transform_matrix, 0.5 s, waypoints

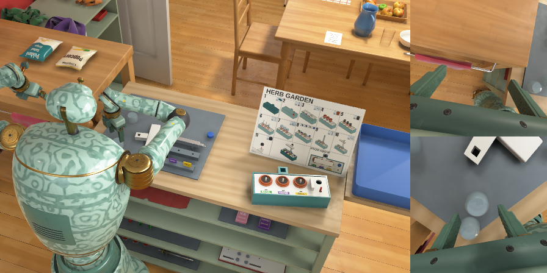R 399 5 80, 0 0 -100, -51 -86 0, 66. L 362 331 227, 44 -1 -90, 0 -100 1, 110. Base. Camera -713 -733 1391, 67 20 -72, 31 -95 2
right matrix: 0.862 -0.507 -0.004 0.399 -0.507 -0.862 -0.003 0.005 -0.002 0.004 -1.000 0.080; gripper: 0.066
left matrix: 0.900 0.000 0.436 0.362 0.003 -1.000 -0.005 0.331 0.436 0.006 -0.900 0.227; gripper: 0.110
base: 0.000 0.000 0.000

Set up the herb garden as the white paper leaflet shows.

right matrix: 0.867 -0.499 0.002 0.402 -0.499 -0.867 0.002 0.009 0.001 -0.003 -1.000 0.025
left matrix: 0.900 0.000 0.436 0.362 0.003 -1.000 -0.006 0.332 0.436 0.006 -0.900 0.227
